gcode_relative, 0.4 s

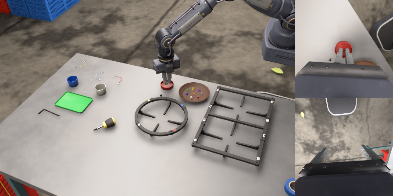R 445 6 320, 0 0 -100, 0 100 0, 110. L 479 577 30, 0 -1 -100, -67 -74 1, 9. Camera -29 1546 910, 40 -63 -67, -87 -49 -7

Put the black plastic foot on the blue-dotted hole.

T2 G91 G1 X0.2 Y0.5 Z0.7 A0.0 B0.0 C0.0 S17.9
